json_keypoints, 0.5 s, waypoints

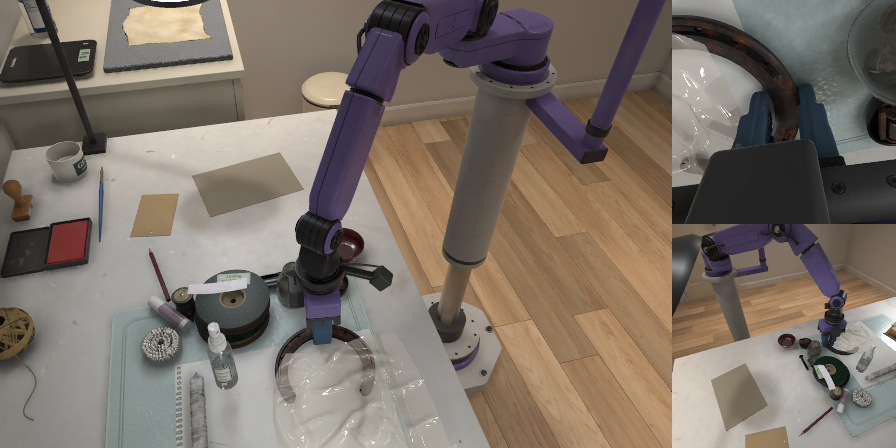R 465 359 780, 0 0 -100, -13 -99 0, 24. Camera 567 829 1486, -18 -69 -70, -97 24 1
{"arm": {"points": [465.8, 359.0, 899.8, 468.3, 381.1, 779.9, 462.5, 337.2, 779.8]}}

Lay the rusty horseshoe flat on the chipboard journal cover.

{"arm": {"points": [468.9, 381.9, 921.8, 467.0, 371.0, 801.9, 464.5, 351.4, 805.4]}}
